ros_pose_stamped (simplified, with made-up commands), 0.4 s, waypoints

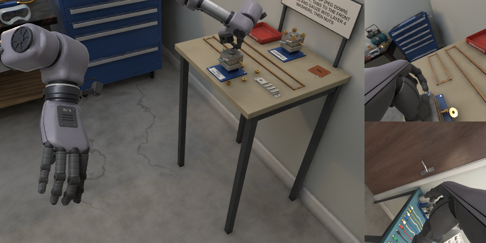R 338 -368 291, -13 -48 -87, 90 -42 10, 96, tips 15 -12 123, 26 105 124, 5 106 125, -16 106 122, -40 102 103. L 270 589 92, 8 15 -99, 93 -36 2, 0, tips 15 -34 108, 21 -54 110, 5 -44 63, -12 -43 56, -28 -40 51. Base. Camera 730 -610 797, -37 65 -66, 86 52 3
right_pose: {position: {x: 0.3384, y: -0.3679, z: 0.2914}, orientation: {x: 0.820, y: 0.511, z: -0.188, w: 0.176}}
right_gripper: {position: 0.0960}
right_thumb: {thumb_x: 0.0150, thumb_y: -0.0121, thumb_z: 0.1231}
right_index: {index_x: 0.0259, index_y: 0.1054, index_z: 0.1244}
right_middle: {middle_x: 0.0050, middle_y: 0.1063, middle_z: 0.1253}
right_ring: {ring_x: -0.0161, ring_y: 0.1062, ring_z: 0.1217}
right_little: {little_x: -0.0397, little_y: 0.1020, little_z: 0.1032}
left_pose: {position: {x: 0.2699, y: 0.5893, z: 0.0922}, orientation: {x: -0.820, y: -0.566, z: -0.076, w: 0.041}}
left_gripper: {position: 0.0001}
left_thumb: {thumb_x: 0.0148, thumb_y: -0.0342, thumb_z: 0.1083}
left_index: {index_x: 0.0215, index_y: -0.0541, index_z: 0.1097}
left_middle: {middle_x: 0.0050, middle_y: -0.0445, middle_z: 0.0627}
left_ring: {ring_x: -0.0118, ring_y: -0.0430, ring_z: 0.0560}
left_little: {little_x: -0.0277, little_y: -0.0400, little_z: 0.0510}
base: {forward: 0.0000, left: 0.0000, turn_left: 0.000}

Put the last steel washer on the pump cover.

right_pose: {position: {x: 0.3386, y: -0.3680, z: 0.2915}, orientation: {x: 0.820, y: 0.511, z: -0.188, w: 0.176}}
right_thumb: {thumb_x: 0.0150, thumb_y: -0.0120, thumb_z: 0.1231}
left_pose: {position: {x: 0.2709, y: 0.5898, z: 0.0883}, orientation: {x: -0.820, y: -0.565, z: -0.076, w: 0.040}}
left_gripper: {position: 0.0003}
left_thumb: {thumb_x: 0.0161, thumb_y: -0.0399, thumb_z: 0.1061}
left_index: {index_x: 0.0210, index_y: -0.0487, index_z: 0.1066}
left_ring: {ring_x: -0.0117, ring_y: -0.0431, ring_z: 0.0560}
left_little: {little_x: -0.0273, little_y: -0.0393, little_z: 0.0517}
base: {forward: -0.0001, left: -0.0001, turn_left: 0.000}
